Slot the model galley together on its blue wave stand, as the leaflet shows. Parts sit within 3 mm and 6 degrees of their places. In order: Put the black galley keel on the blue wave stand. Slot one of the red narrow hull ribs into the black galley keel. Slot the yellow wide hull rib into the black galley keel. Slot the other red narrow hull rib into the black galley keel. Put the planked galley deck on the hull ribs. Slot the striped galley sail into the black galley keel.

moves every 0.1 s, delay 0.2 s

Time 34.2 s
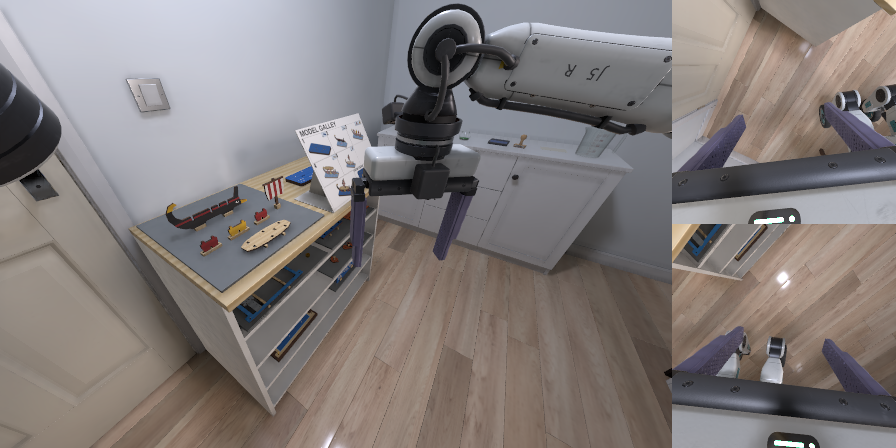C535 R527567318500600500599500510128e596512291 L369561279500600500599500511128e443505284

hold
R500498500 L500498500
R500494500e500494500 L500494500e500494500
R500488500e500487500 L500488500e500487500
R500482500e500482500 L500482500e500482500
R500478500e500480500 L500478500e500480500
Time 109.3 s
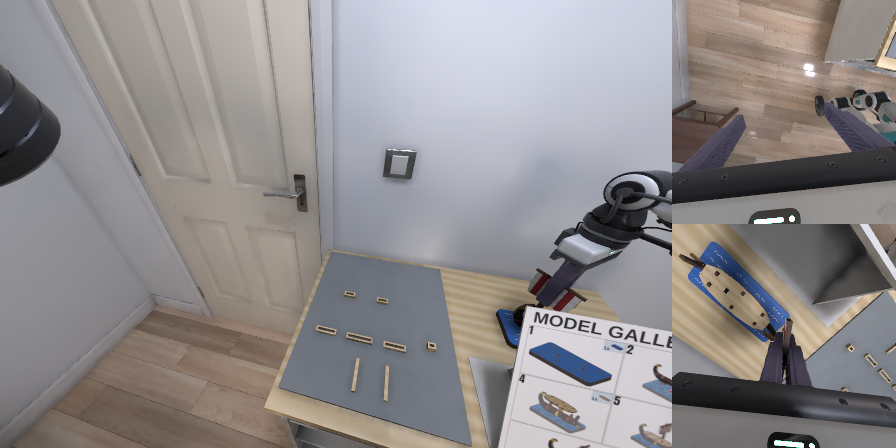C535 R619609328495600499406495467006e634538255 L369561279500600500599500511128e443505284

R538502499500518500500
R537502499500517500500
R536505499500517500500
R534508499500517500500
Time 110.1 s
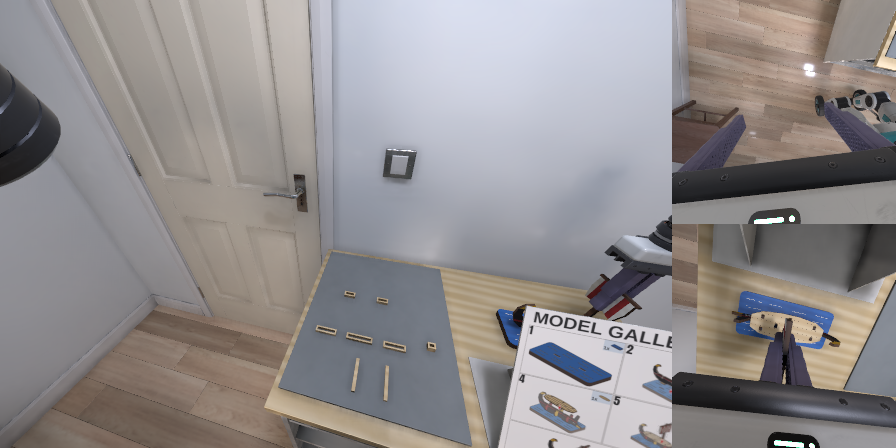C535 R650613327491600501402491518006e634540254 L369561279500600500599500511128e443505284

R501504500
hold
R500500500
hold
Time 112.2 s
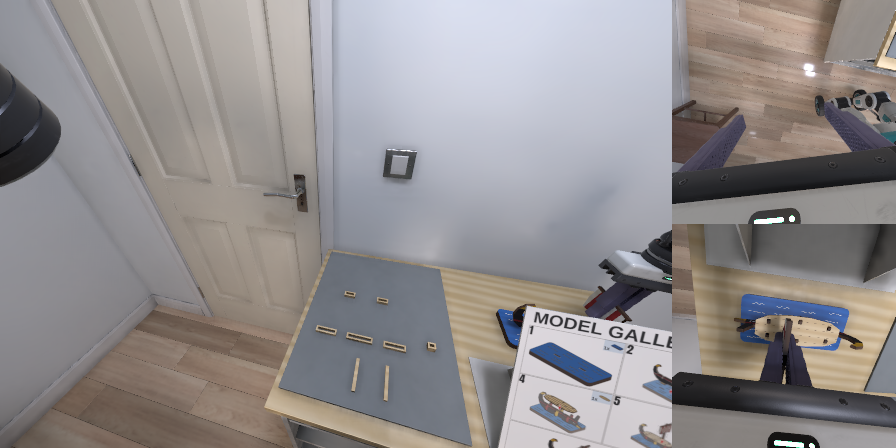C535 R653623327492600502404492526006e634541256 L369561279500600500599500511128e443505284

R497501501500500496500
R496503501500500496500
R497504501499500497500
R498504501499500498500
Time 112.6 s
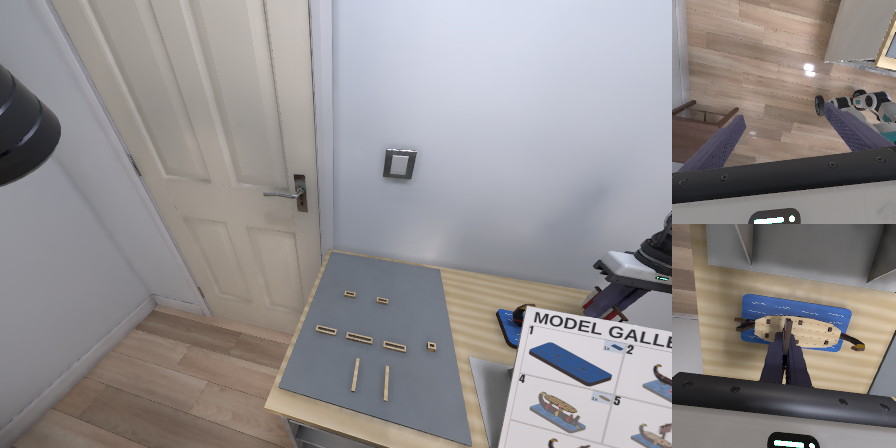C535 R652623327496600501403496526006e634541256 L369561279500600500599500511128e443505284

R498505500499500499500
R499506500
R500506500
R500505500
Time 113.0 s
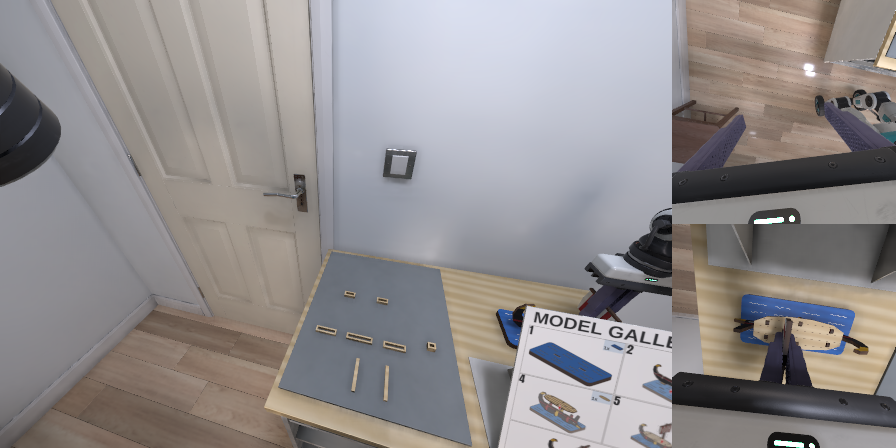C535 R651625327500600499403500525006e634541257 L369561279500600500599500511128e443505284

R500503500
hold
hold
R500501500500500500524
hold
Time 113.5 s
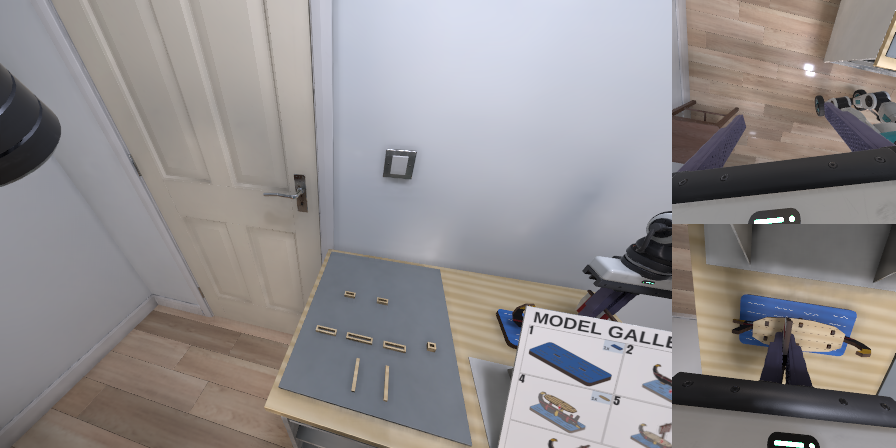C535 R652627327499600500403500526006e633541257 L369561279500600500599500511128e443505284

hold
hold
hold
hold
R500499500
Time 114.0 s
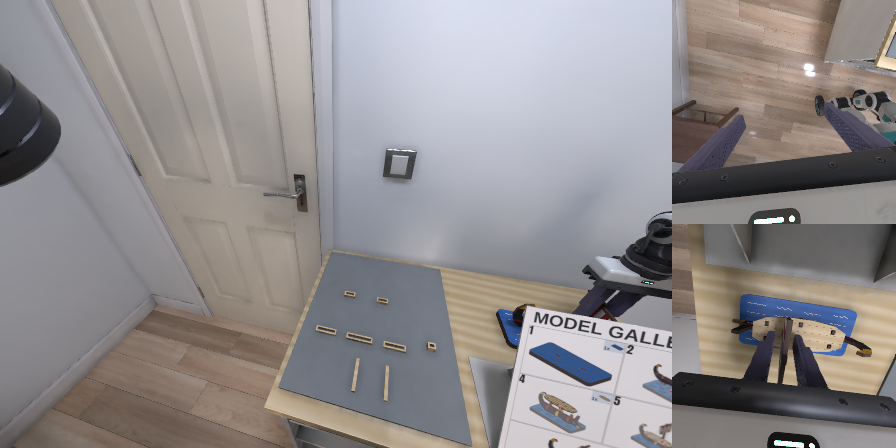C535 R652627327499600500403500526030e633541257 L369561279500600500599500511128e443505284

R500493500
R500484500
R500475500
R500469500
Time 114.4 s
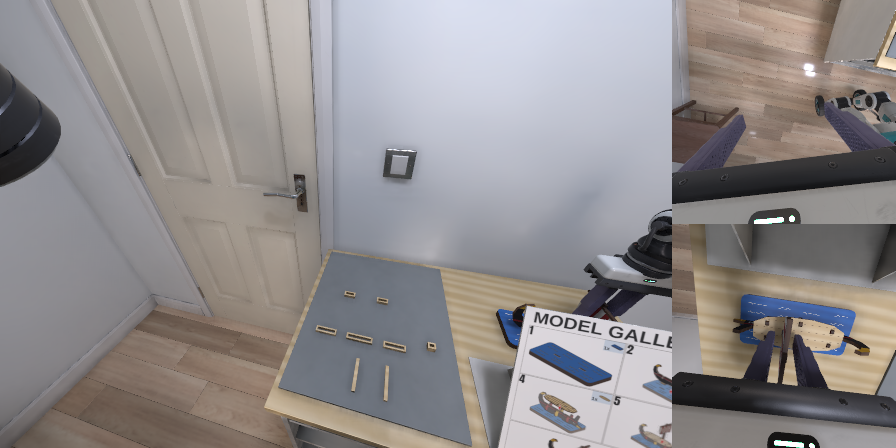C535 R651625327499600500403500525030e633541257 L369561279500600500599500511128e443505284

R500465500
R500463500
R497459497
R494457493
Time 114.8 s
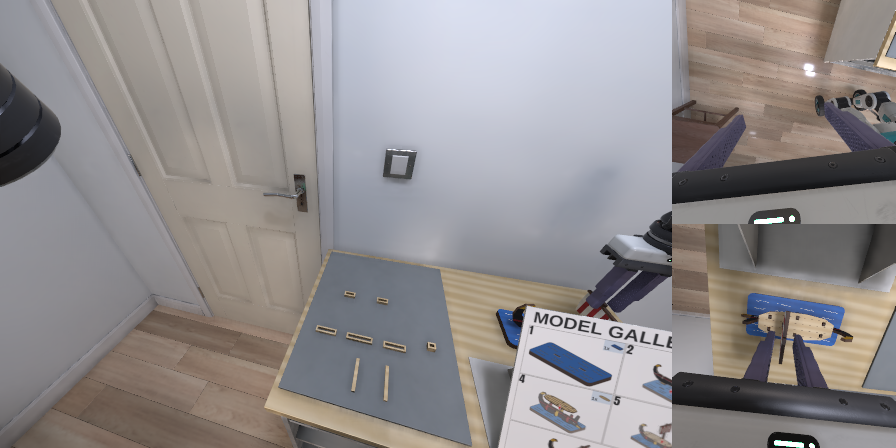C535 R652611327499600500403499525030e634539255 L369561279500600500599500511128e443505284

R489461488
R484467483
R482477480
R482487480
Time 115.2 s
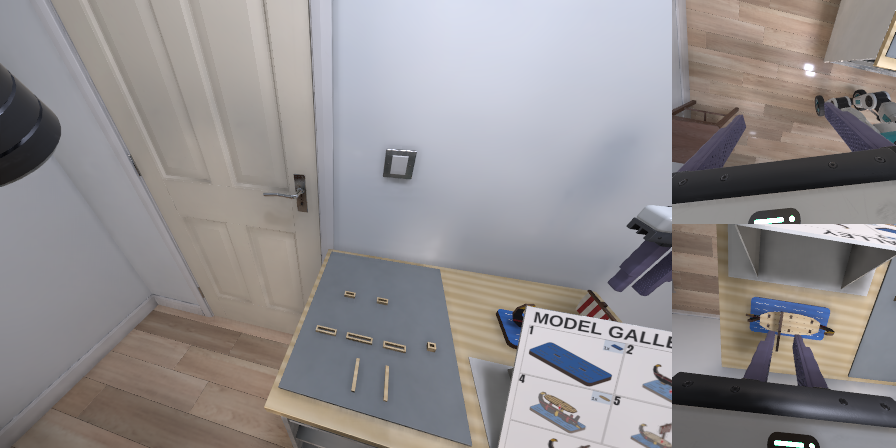C535 R648593323500600500403500526030e635538251 L369561279500600500599500511128e443505284

R485495484
R489498488
R494500493
hold
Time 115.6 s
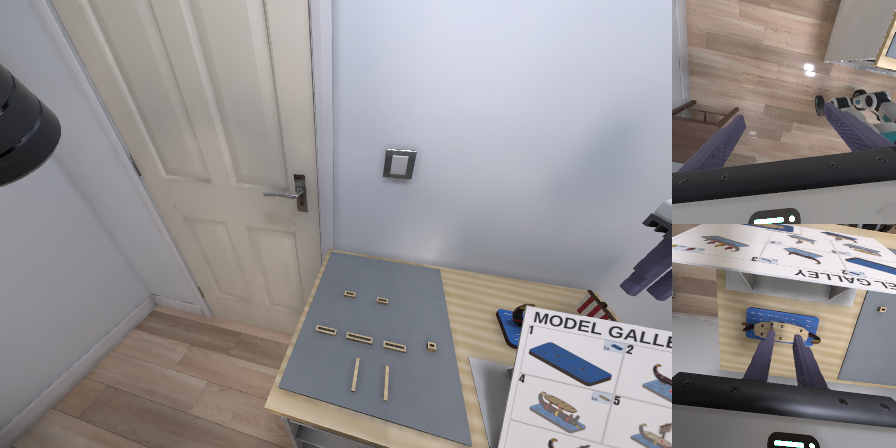C535 R641587316500600500403500526030e637541244 L369561279500600500599500511128e443505284

hold
hold
hold
hold
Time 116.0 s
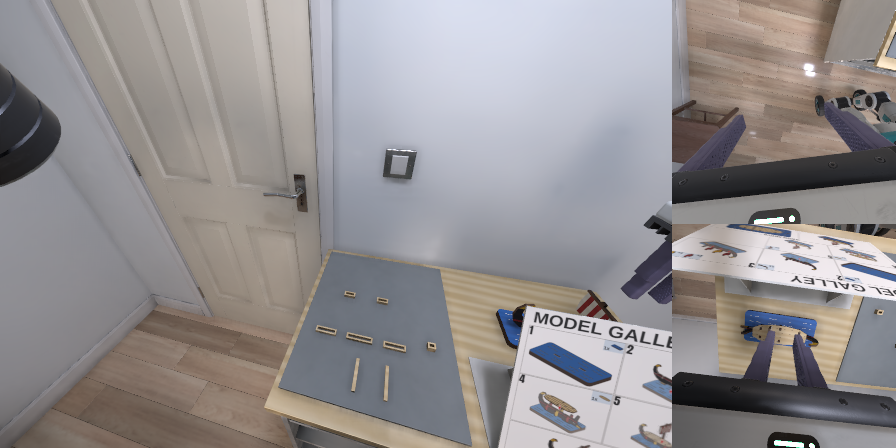C535 R640587314500600500403500526030e637541243 L369561279500600500599500511128e443505284

hold
hold
hold
hold
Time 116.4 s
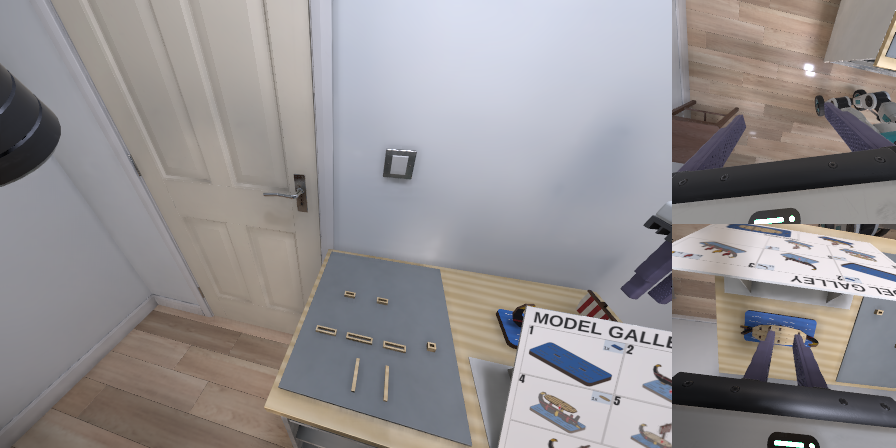C535 R640587314499600500403500526030e637541243 L369561279500600500599500511128e443505284

hold
hold
hold
hold
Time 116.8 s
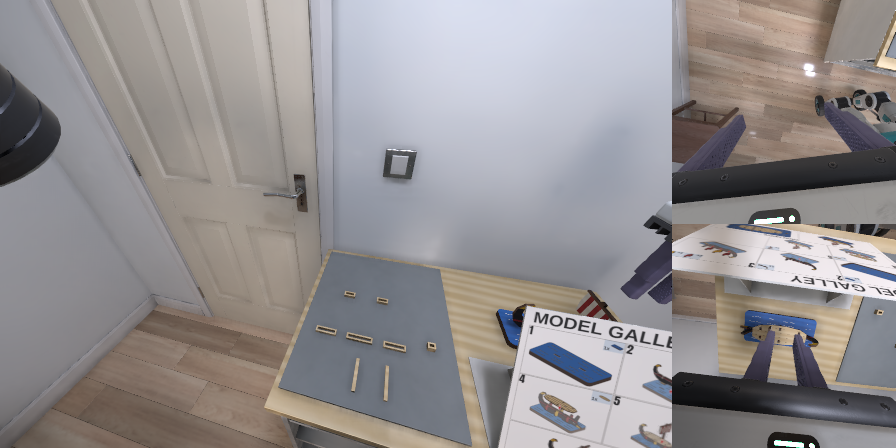C535 R640587315499600500403500526030e637541243 L369561279500600500599500511128e443505284

done
